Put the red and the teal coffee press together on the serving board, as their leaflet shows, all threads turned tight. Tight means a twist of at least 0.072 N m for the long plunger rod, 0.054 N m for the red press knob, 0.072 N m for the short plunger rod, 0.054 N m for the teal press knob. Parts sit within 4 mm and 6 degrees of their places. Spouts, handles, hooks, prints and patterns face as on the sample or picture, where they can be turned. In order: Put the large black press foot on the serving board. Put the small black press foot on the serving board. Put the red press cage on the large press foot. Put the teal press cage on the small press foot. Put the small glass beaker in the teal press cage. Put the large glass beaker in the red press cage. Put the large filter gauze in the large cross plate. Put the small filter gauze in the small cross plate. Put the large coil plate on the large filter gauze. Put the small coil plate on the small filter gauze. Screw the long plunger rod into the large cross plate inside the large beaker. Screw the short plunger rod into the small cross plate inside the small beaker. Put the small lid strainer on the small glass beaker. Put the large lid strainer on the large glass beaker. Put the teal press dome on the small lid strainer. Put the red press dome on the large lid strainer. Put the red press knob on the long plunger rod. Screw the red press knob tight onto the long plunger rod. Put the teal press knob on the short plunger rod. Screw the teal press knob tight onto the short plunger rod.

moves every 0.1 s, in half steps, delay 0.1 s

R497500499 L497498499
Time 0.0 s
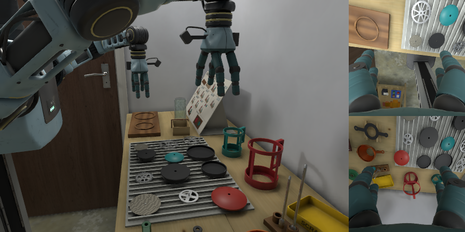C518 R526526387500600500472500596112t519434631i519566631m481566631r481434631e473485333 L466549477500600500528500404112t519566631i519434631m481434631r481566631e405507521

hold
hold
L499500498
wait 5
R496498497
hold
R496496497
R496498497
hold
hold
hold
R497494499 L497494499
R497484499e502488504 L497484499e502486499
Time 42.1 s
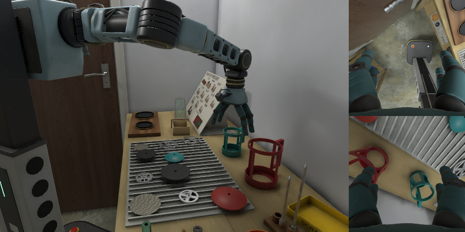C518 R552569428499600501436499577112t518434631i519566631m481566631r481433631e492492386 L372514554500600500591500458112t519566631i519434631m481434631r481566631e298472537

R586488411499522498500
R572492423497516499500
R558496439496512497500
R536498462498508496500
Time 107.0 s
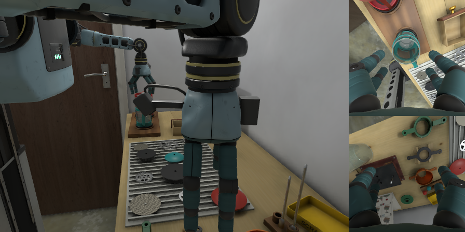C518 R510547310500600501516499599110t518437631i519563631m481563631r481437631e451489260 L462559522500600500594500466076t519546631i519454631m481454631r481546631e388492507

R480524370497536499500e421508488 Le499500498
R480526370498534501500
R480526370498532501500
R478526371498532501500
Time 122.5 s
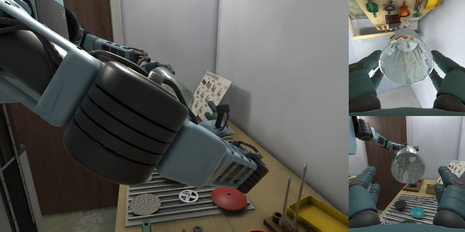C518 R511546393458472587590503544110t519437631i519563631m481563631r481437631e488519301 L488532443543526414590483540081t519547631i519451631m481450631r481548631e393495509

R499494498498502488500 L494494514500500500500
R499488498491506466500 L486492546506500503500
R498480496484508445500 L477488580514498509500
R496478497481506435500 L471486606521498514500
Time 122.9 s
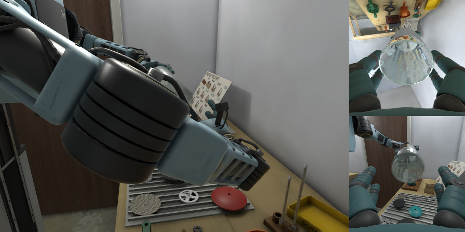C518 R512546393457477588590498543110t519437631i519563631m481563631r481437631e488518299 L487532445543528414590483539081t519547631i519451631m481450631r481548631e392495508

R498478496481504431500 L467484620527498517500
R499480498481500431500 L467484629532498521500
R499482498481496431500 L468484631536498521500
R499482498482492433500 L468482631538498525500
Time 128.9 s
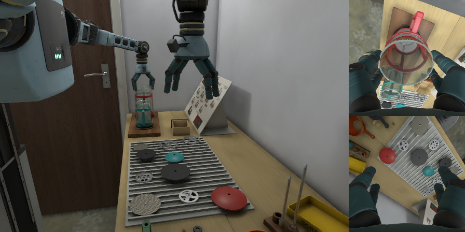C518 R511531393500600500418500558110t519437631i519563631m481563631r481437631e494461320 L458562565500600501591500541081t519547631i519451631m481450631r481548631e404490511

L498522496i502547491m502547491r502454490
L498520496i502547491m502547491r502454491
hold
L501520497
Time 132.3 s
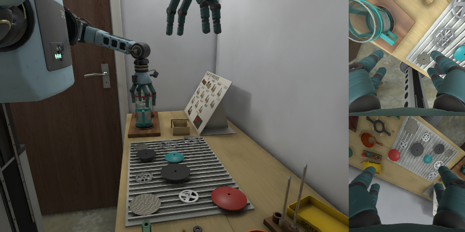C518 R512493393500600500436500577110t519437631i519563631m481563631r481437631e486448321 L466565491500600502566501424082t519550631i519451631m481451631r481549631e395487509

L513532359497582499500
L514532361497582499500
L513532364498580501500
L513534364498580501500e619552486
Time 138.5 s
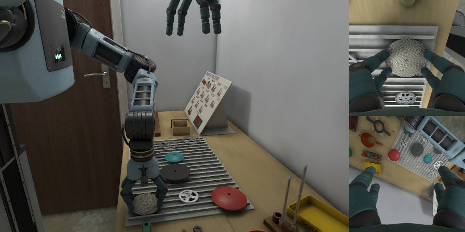C518 R511493393500600500436500577110t519437631i519563631m481563631r481437631e486448321 L479603377500600501401500484059t519537631i519462631m481462631r481536631e470524449

L532456589500482500500
L542476616500476500500
L546490628500472500500
L548498631500470500500
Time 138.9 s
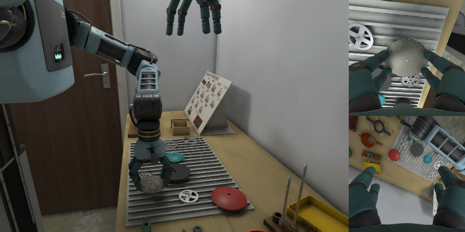C518 R512493393500600500436500577110t519437631i519563631m481563631r481437631e486448321 L484595390500600500403500474059t519537631i519462631m481462631r481536631e471518462

L547500629500468500500
L547500629502466499500
L548498628502466499500
L548500628502466499500
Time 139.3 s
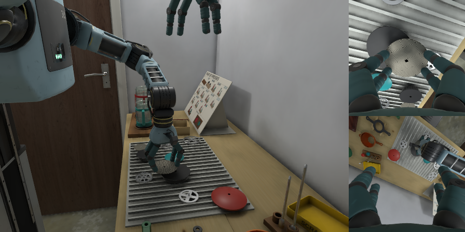C518 R511493393500600500436500577110t519437631i519563631m481563631r481437631e486448321 L493595413500600499410500456059t519537631i519462631m481462631r481536631e464514479

L547500629502464499500
L547500629502464499500
L547498629500466500500
L546498628500468500500
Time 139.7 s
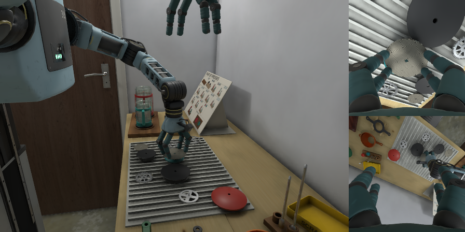C518 R511493393500600500436500577110t519437631i519563631m481563631r481437631e486448321 L501595435500600500421500438059t519537631i519462631m481462631r481536631e456510490

L548500627502470499500
L546500623502472499500
L543502618502476499500
L536508596502482499500
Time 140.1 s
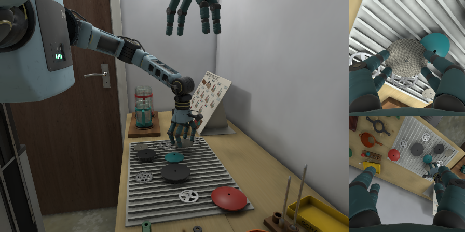C518 R511493393500600500436500577110t519437631i519563631m481563631r481437631e486448321 L510595458500600499434499425059t519537631i519462631m481462631r481536631e451508495

L525514573502486499500
L513514541
L505506518
hold
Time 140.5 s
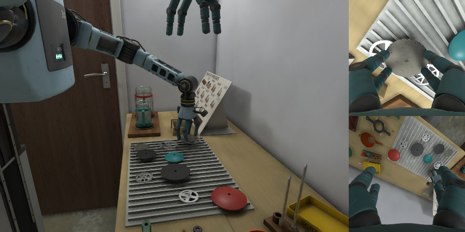C518 R511493393500600500436500577110t519437631i519563631m481563631r481437631e486447321 L515597472500600499442499419059t519537631i519462631m481462631r481536631e450509496

L499498498
hold
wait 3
L499498494
hold
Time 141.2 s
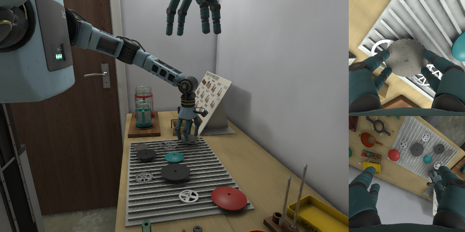C518 R511493393500600500436500577110t519437631i519563631m481563631r481437631e486447321 L516597473500600500442500419059t519537631i519462631m481462631r481536631e450509496

hold
hold
hold
L504498512
L511500524
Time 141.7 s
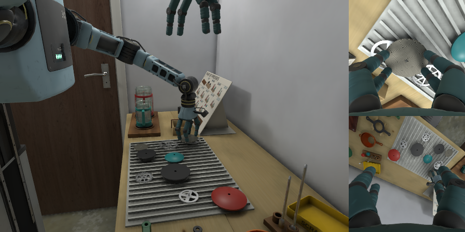C518 R511493393500600500436500577110t519437631i519563631m481563631r481437631e486447321 L516597472500600500442500419059t519537631i519462631m481462631r481536631e450509496

L514502531
L516502530
L514502526
L512502523
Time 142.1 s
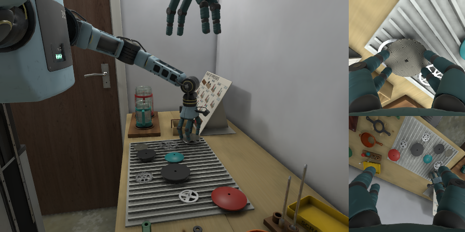C518 R511493393500600500436500577110t519437631i519563631m481563631r481437631e486447321 L518598477500600500442500419059t519537631i519462631m481462631r481536631e451509495

L508502519
L505502513
L502502508
L502504504502500499500
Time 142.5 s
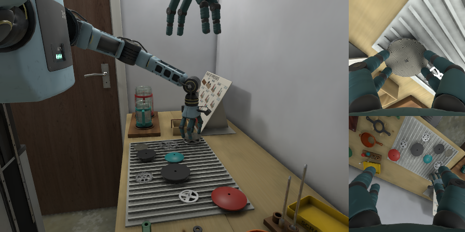C518 R511493393500600500436500577110t519437631i519563631m481563631r481437631e486447321 L520598481500600500442500419059t519537631i519462631m481462631r481536631e452510494

L501508502
L500514500
L497518499
L497520499
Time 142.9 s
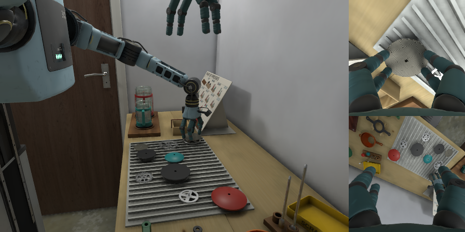C518 R511493393500600500436500577110t519437631i519563631m481563631r481437631e486447321 L521600481500600500442500419059t519537631i519462631m481462631r481536631e453511493

hold
hold
hold
hold
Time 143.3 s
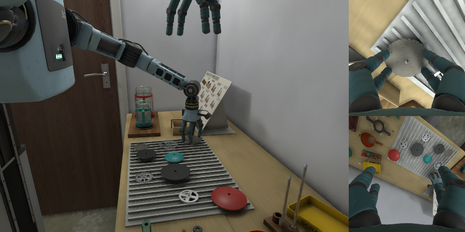C518 R511493393500600500436500577110t519437631i519563631m481563631r481437631e486447321 L520603482500600500442500419059t519537631i519462631m481462631r481536631e453512492

Lt500493500i500511499m500513499r500489499
Lt500500501i500503500m500504500r500498500
Lt500508500i500494500m500493500r500508500
Lt500511500i500490500m500489500r500511500
Li500490500r500511500
hold
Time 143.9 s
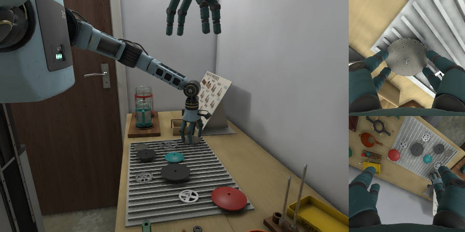C518 R511493393500600500436500577110t519437631i519563631m481563631r481437631e486447321 L520603482500600500442500419070t519544631i519458631m481458632r481542631e453512492

hold
Li500499500
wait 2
Rt500512500i500488500m500488500r500511500 L496470497
L494440494500502500500
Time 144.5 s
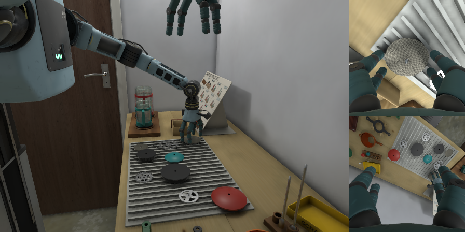C518 R511493393500600500436500577110t519437631i519563631m481563631r481437631e486447321 L520603482500600500442500419080t519548631i519452631m481452631r481548631e453512492

Rt500511500i500489500m500489500r500511500 L484410488500508500500
Rt500511500i500489500m500490500r500510500 L473394480501512502500
Rt500512500i500489500m500489500r500510500 L463386474501516502500
Rt500511500i500489500m500489500r500510500 L457384471498518501500
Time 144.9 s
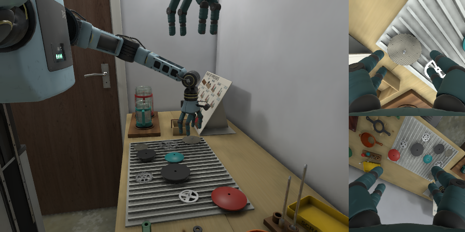C518 R511493393500600500436500577081t519452631i519550631m481549632r481450632e486447321 L519590480501600501439501421080t519548631i519452631m481452631r481548631e449506497

Rt500505500i500491500m500491500r500510500 L453384468498520501500
Rt500503500i500496500m500496500r500504500 L452386466498522501500
Ri500496500m500497500r500504500 L454388466499520503500
Rt500502499m500497499r500503499 L455396467499518503500
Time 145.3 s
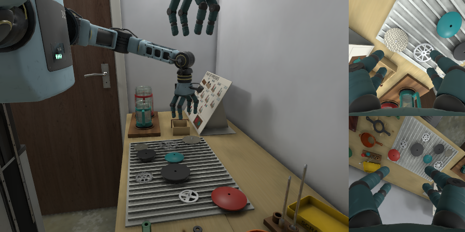C518 R511493393500600500436500577060t519462631i519539631m481538632r481460632e486448321 L511570475501600500430501428080t519548631i519452631m481452631r481548631e441498504

Rt500508499i500489499m500489499r500511499 L462410471499514503500
Rt500503500i500496500m500496500r500503500 L467428477499510503500
Rt500498501i500502500m500502500r500499500 L480454484
L489476492
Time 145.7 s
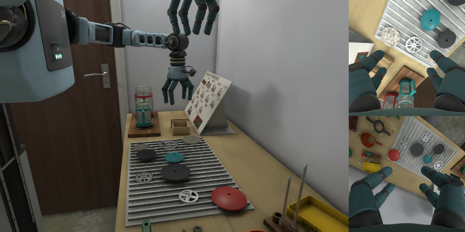C518 R511493393500600500436500577048t519468631i519532631m481532631r481467631e486448321 L505554470501600500424501435080t519548631i519452631m481452631r481548631e437493506

Rt500497500
hold
hold
hold
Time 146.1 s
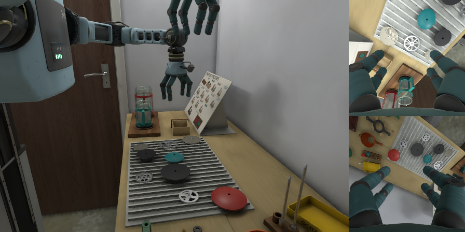C518 R511493393500600500436500577057t519463631i519536631m481536631r481464631e486448321 L503551470500600500423500436080t519548631i519452631m481452631r481548631e436493507

hold
hold
R499498494
hold
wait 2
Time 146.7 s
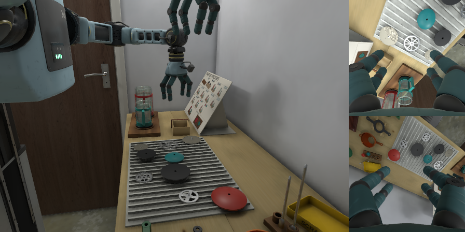C518 R512493393500600500436500577057t519463631i519536631m481536631r481464631e486448321 L503551470500600500423500436080t519548631i519452631m481452631r481548631e436493507

hold
B499501504
B498504516
B496509533
B493513549
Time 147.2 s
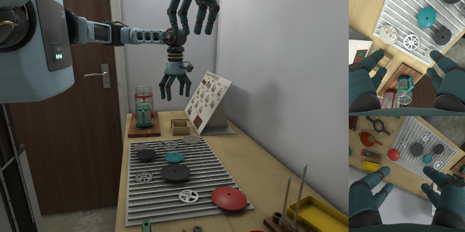C518 R511493395500600500435500576057t519463631i519536631m481536631r481464631e487448323 L501551471500600500425500434080t519548631i519452631m481452631r481548631e433493508

B491515560
B490517565
B490517565
B491515560
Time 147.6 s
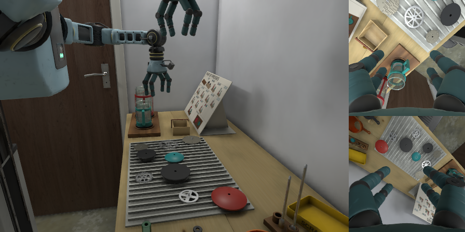C518 R502493419500600500423500563057t519463631i519536631m481536631r481464631e491447344 L479551493500600500437500422080t519548631i519452631m481452631r481548631e406493516

B493512549
B495509534
B498504517
B499503510
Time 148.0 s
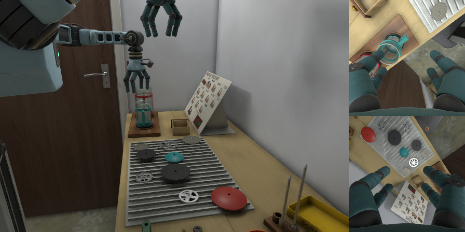C518 R490493439500600500414500551057t519463631i519536631m481536631r481464631e491448362 L457551508500600499449500414080t519548631i519452631m481452631r481548631e382493520

B499506519
B499510536
B498514551
B497518561
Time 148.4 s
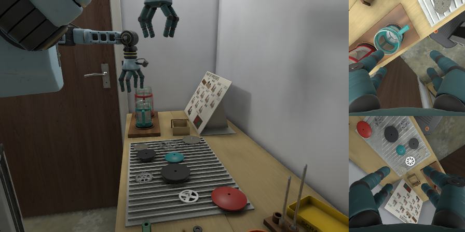C518 R487493445500600500411499545057t519463631i519536631m481536631r481464631e491448370 L449551512499600500455500411080t519548631i519452631m481452631r481548631e372493521

B496520565
B496519564
B497516557
B498512545
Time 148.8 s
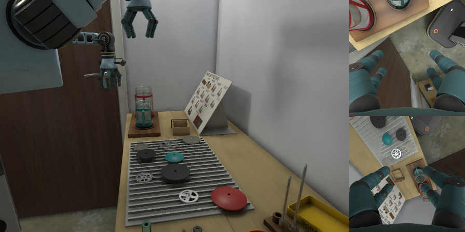C518 R468493470500600500404500527057t519463631i519536631m481536631r481464631e488447395 L418552528500600499473499404080t519548631i519452631m481452631r481548631e342493520

B498508529
B499504512
hold
hold
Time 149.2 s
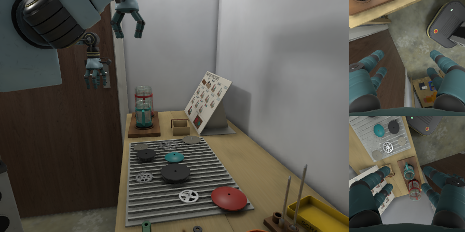C518 R457493479500600500402500518057t519463631i519536631m481536631r481464631e485448407 L402551532500600500482500402080t519548631i519452631m481452631r481548631e327493518

hold
hold
hold
hold
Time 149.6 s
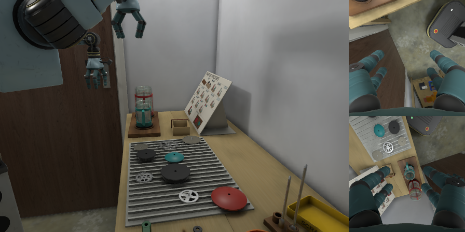C518 R458493479500600500402500518057t519463631i519536631m481536631r481464631e485448407 L403551532500600500482500402080t519548631i519452631m481452631r481548631e328493518

hold
hold
R502528492500498500500
R504560486500496500500
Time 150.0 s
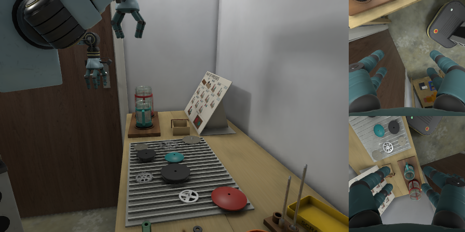C518 R458493479500600500402500518057t519463631i519536631m481536631r481464631e485448407 L403551532500600500482500402080t519548631i519452631m481452631r481548631e328493518

R507592483500492500500
R509610479500490500500
R509620479500488500500
R508624477500488500500
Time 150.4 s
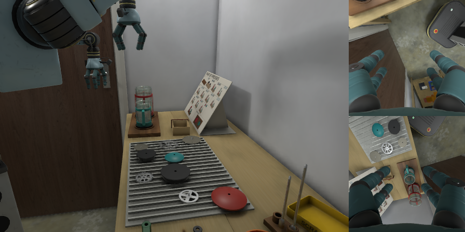C518 R459507477500600500401500515057t519463631i519536631m481536631r481464631e489452406 L403551532500600500482500402080t519548631i519452631m481452631r481548631e328493518

R508624477501488502500
R507624476501486502500
R508624477500486500500
R508624477502486499500e516544509
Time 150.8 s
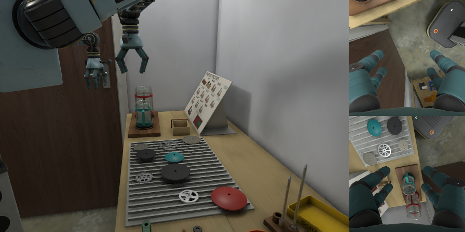C518 R461529474500600500400500507057t519463631i519536631m481536631r481464631e494460406 L403551532500600500482500402080t519548631i519452631m481452631r481548631e328493518

R508626477502486499500e513546511
R508624477501484502500e511546512
R508624477500484500500e510554515
R508624477500486500500e508558519
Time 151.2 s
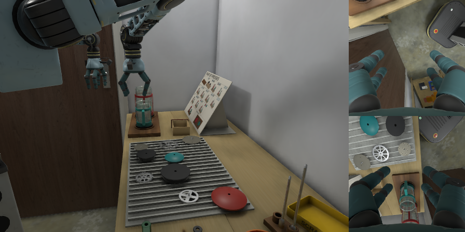C518 R462551470500600500400500498057t519463631i519536631m481536631r481464631e497468408 L403551532500600500482500402080t519548631i519452631m481452631r481548631e328493518

R507626478502486499500e504560520
R509624479502486499500
R509620479502488499500
R507612480502490499500e500572513
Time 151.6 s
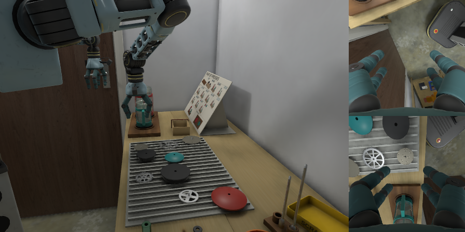C518 R463573467500600499401500489057t519463631i519537631m481536631r481464631e498478411 L403551532500600500482500402080t519548631i519452631m481452631r481548631e328493518

R506598481503492501500e504574503 Le503496501
R505578484e502562499
R505548488e501542497
R503522494500498500500
